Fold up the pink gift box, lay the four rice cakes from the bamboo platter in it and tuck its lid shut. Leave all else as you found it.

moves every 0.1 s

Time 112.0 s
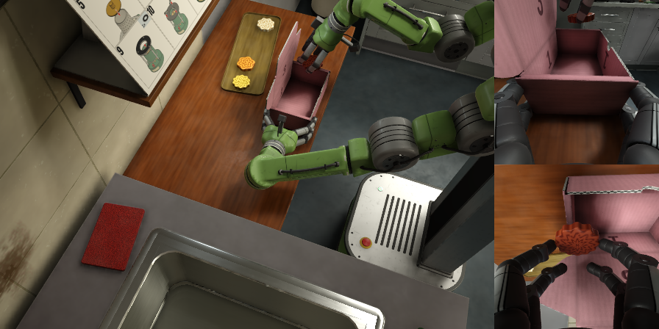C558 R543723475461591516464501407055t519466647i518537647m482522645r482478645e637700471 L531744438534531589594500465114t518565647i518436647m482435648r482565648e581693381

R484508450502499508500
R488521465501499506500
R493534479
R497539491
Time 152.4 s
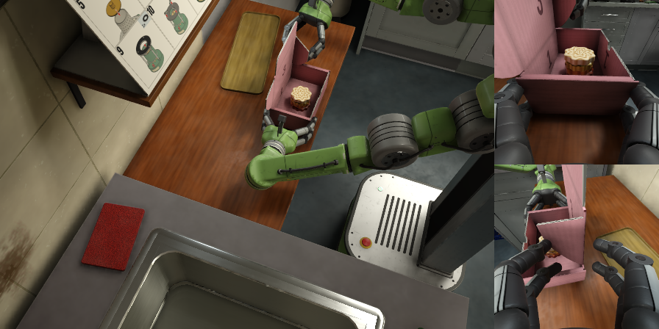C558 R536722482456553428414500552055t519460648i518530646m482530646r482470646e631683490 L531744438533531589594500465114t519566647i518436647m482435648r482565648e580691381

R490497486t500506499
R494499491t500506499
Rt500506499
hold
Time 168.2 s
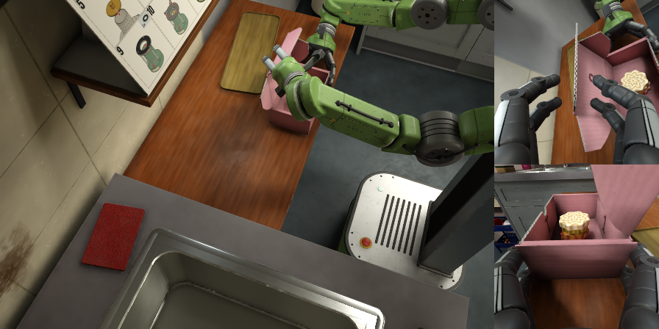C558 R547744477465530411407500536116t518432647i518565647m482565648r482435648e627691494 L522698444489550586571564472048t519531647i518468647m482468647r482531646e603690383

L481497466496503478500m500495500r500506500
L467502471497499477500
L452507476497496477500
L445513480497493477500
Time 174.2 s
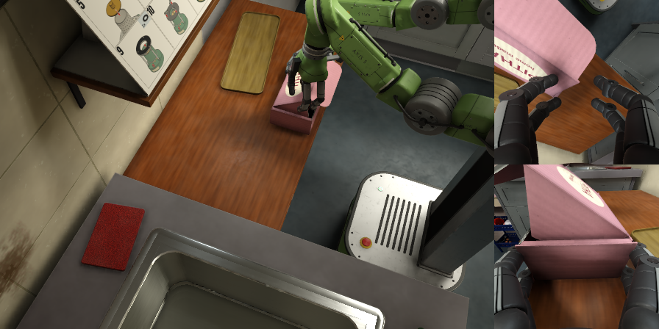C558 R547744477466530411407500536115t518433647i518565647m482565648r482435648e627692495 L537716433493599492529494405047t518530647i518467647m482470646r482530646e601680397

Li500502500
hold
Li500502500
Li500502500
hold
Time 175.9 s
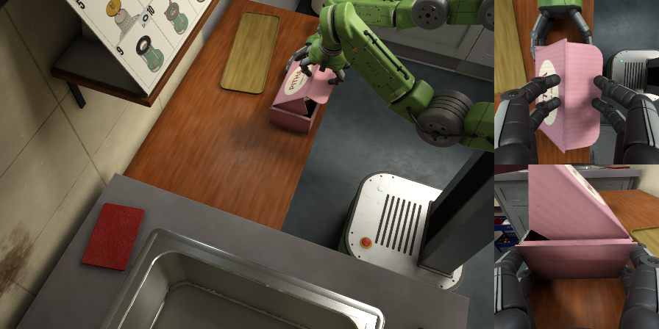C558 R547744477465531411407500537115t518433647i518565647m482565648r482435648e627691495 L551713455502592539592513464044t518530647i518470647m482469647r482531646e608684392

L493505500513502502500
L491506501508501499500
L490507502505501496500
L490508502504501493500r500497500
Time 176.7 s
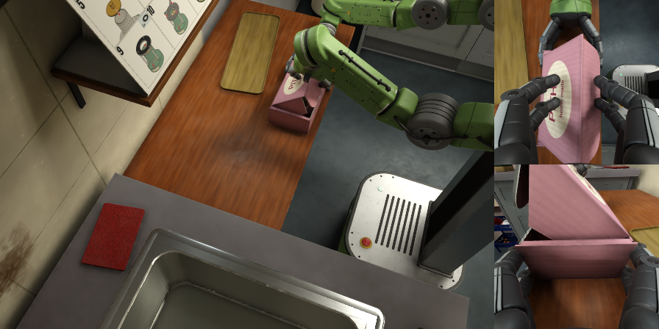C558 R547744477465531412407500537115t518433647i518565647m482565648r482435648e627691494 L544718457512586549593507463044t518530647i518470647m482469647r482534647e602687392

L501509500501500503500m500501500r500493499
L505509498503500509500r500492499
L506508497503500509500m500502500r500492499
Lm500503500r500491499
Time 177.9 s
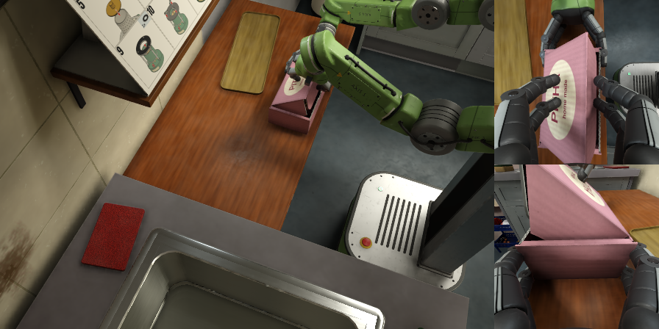C558 R547744477465531412407500537115t518433647i518565647m482565648r482435648e627691494 L544721457506585552592515464044t518530647i518470647m482470646r482532647e606690391

L502504499501500502500
L503505499501500504500m500504500r500489498
hold
Rt501523505i499466503m499462502r499537502 L501503499m500504500r500490498
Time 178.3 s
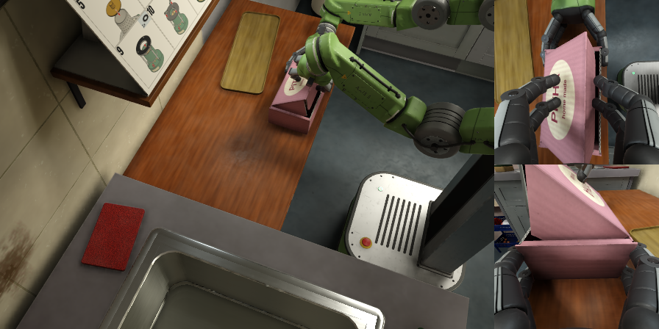C558 R547744477465531412407500537115t518433647i518565647m482565648r482435648e627691494 L545721457503585553591519464044t518530647i518470647m482469646r482530647e608691390

hold
hold
Rt500514503i500480503m500477503r500522503 L504507498502500506500
R501501499t500503501i500496501m500496501r500504501 L506510497505500511500
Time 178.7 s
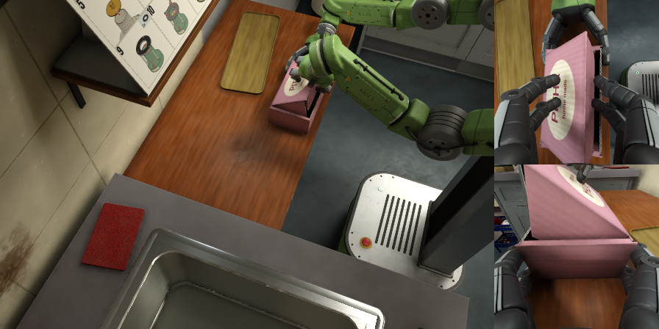C558 R547744477465531412407500537117t519432647i518566647m482565648r482435648e627691494 L545722457498584555590525465044t518530647i518470647m482469646r482529646e610693389

Rt499500500i500501500m500501500r500499500 L508510497505500511500r500492498
R501500499t499500500i500500501 L508508497503500507500
L508506497500501502500r500494499
Rt500501501 L509504496499501498500m500507499r500495499
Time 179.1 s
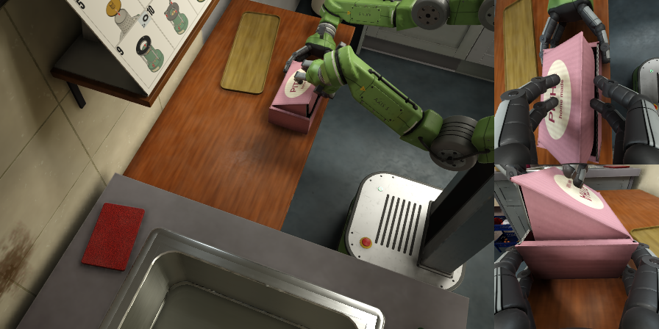C558 R547744477465531412407500537124t518430647i518570646m482568647r482433648e627691494 L548725456491582557588534465044t518530647i518470647m482465647r482528646e618697385

L509503496498500495500m500510499r500496499
Rt501503501i500495502m500498501r500501501 L509504496498500494500
Rr500502501 L509505496497500493500m500514498r500498500
Rt500504501i500495501 L509507497497500493500m500515498
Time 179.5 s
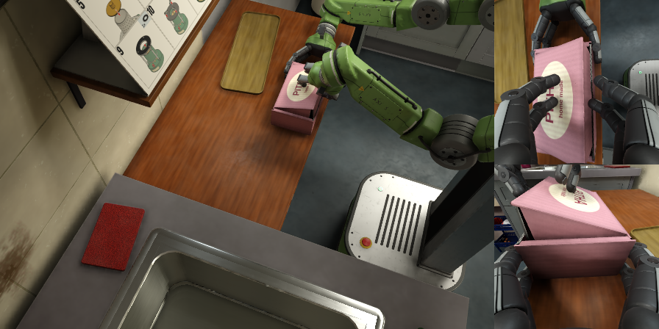C558 R547744477465531412407500537122t519430647i518568647m482567648r482432648e628691494 L551726454497584555590526465044t518530647i518470647m482466647r482525645e618696385

Rt500504501m500498501r500503501 L507509497497501494500m500515497r500503501
Rt500504502i500496501 L506509498498501494500r500505501
Rt500504502r500504501 L505509498498500495500
Rt500505501 L504510498498500496500
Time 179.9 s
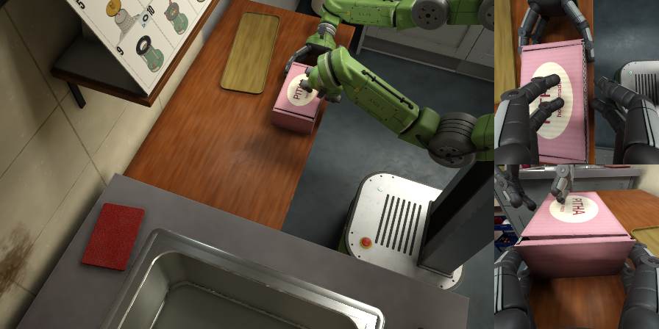C558 R547744477465531412407500536121t519429647i518567647m482567648r482432648e627691494 L552729454503585553591519464044t518530647i518470647m482475645r482529646e616695385

Rt500506501i500496501r500504501 L503508499498500497500m500504500
Rr500504501 L502506499499500498500m500502500r500501500
Rt499505502m500497501 Lm500500501
Rr500505501 Lm500499501
Ri500495502 Lm500498502
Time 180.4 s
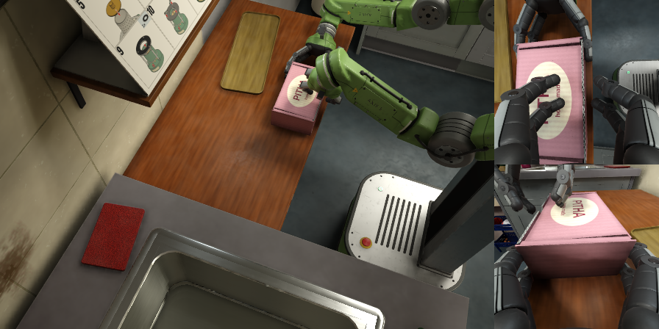C558 R547744477465531412407500537120t518431647i518567647m482567648r482433648e627691494 L553730454505585552592517464044t518530647i518470647m482475645r482530646e616695386

L502504499m500497502
Rt500505502m500496501 L502502499m500496502
Ri500494502r500505502 L501501499m500495502
L501500500m500495502
Rt501505502i500493502m500495501 L501497500m500494502
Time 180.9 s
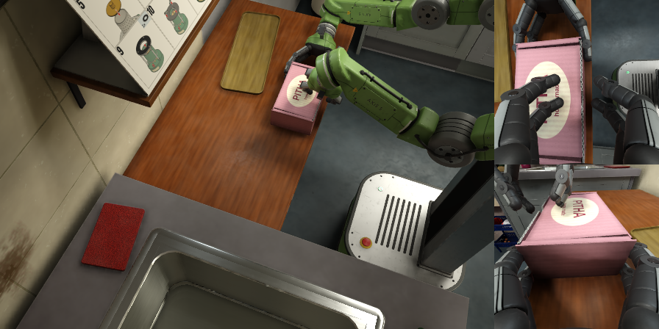C558 R547744477465531412407500537121t518431647i518568647m482567648r482433648e627691494 L553730453505585552592517464044t518530647i518470647m482473646r482530646e616695386

Rm500495500 L501494500500500499500
L500490499m500497500
Rt500506502i500492502m500495501r500505501 L500488498m500500499
L501488498m500501499
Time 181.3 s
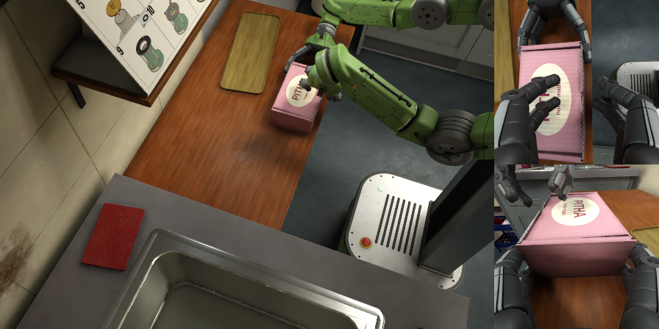C558 R547744477465531412407500537121t519431648i518568647m482567647r482434648e627691494 L553726453506585552592516464044t518530647i518470647m482468647r482530646e615693386

Rt500506501 L501492499
Rm500494502
hold
Ri500491502
Ri500491503
Rt499505502m500494502
L501499498
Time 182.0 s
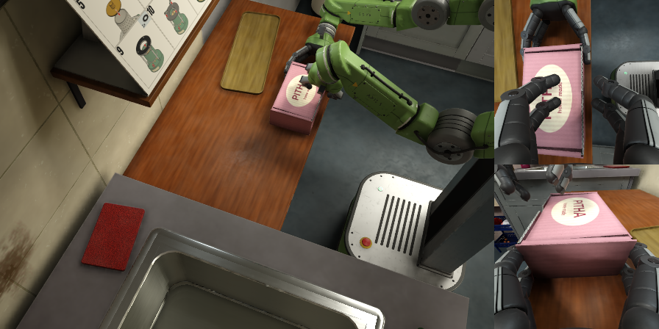C558 R547744477465531412407500537119t519432647i518567647m482567648r482434648e628692494 L553725453506585552592516464044t518530647i518470647m482469647r482530646e615692386

hold
Rm500493502
Ri500490503r500505501
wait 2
Rt500499501i500497503m500500502r500498501 L493495492502500498500t500505500i500495500m500495500r500505500
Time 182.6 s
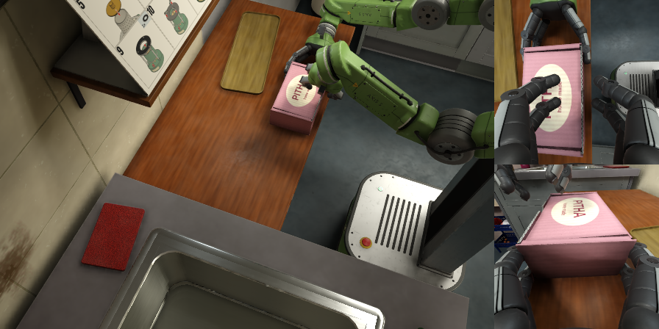C558 R547744477465531412407500537121t518431647i518568647m482567648r482434648e628692494 L553724453506585552592515464045t518530647i518470647m482469647r482530646e615692386

Rt500495498i500506499m500509497r500489496 L485490484504500496500t500511500i500489500m500490500r500511500
R500500498t500491496i500507498m500512495r500487494 L478485477506500494500t500515500i500484500m500485500r500516500
R500500497t500490495i500507497m500511495r500489495 L475483473507500493500t500517500i500482500m500483500r500518500
R501498500501500500500t500494497i500507497r500494498 L471481470507500492500t500517500i500482500m500482500r500518500
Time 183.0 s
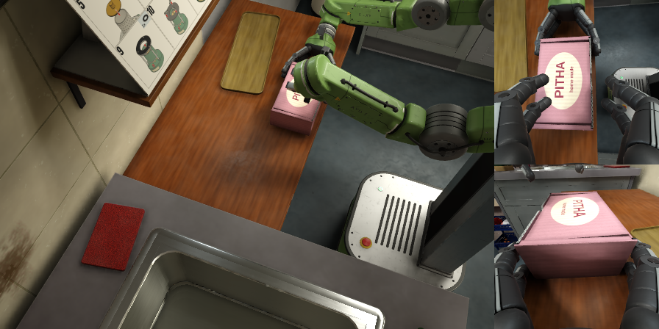C558 R547744476465531412407500537126t518420643i518576645m482579644r482421643e628692494 L543718443514579559593510465081t518549647i518452647m482452647r482549647e608688386

R503494506502499499500i500505497r500498499 L470481469507500491500t500518500i500482500m500482500r500518500
R507489516504499498500i500503498 L471481470508500491500t500516500i500483500m500483500r500517500
R510484525506499498500i500502499 L473482472507500492500i500489499
R512481530508499498500 L478484476506500494500t500505499m500494499
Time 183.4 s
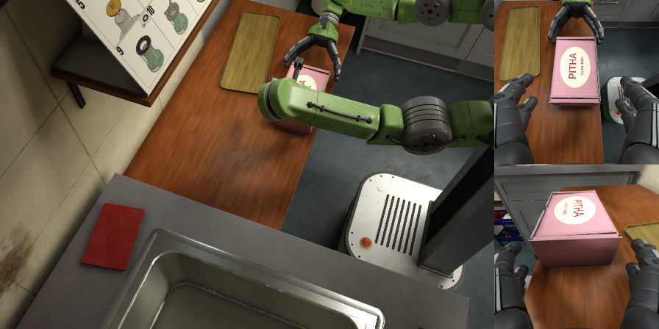C558 R550739484467538414407500536126t518419642i518580643m482580643r482420643e629689495 L531710431524570568594502465118t518567647i518433647m482433647r482568647e594679384

R513481531508499497500 L484488482504500496500
R512482527506499497500 L492493490502499497500
R509486521505499498500 L498497496
R505492512503499499500 L501499500500500500500
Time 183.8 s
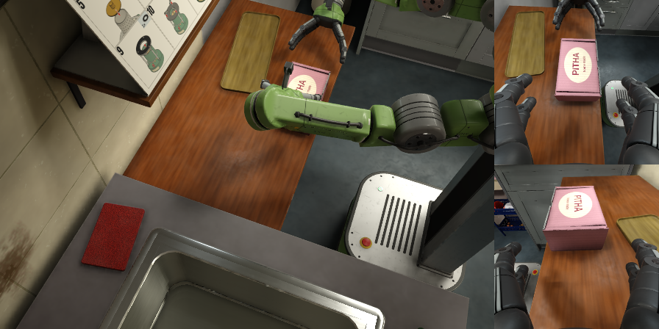C558 R554733495469547417406499535126t518419642i518581643m482580643r482420643e630684498 L527707427526567570594500466120t518568646i518432646m482432646r482569647e588675382

R503497504
L501500500
hold
hold
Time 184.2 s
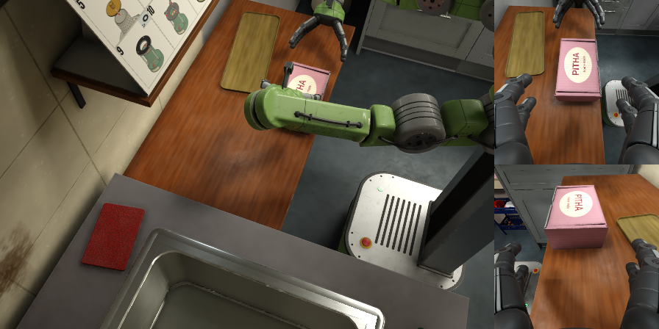C558 R554733495469547417406500535126t518419642i518581643m482580643r482420643e630684499 L527708427526567570594500466120t518568646i518432646m482432646r482569647e588675382

hold
hold
hold
hold
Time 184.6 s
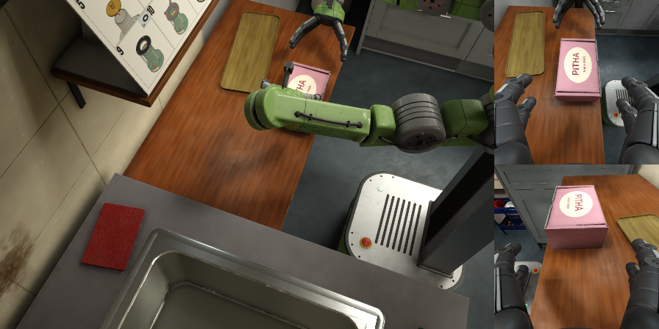C558 R554733495469547417406500535126t518419642i518581643m482580643r482420643e630684499 L527708427526567570594500466120t518568646i518432646m482432646r482569647e588675382

done
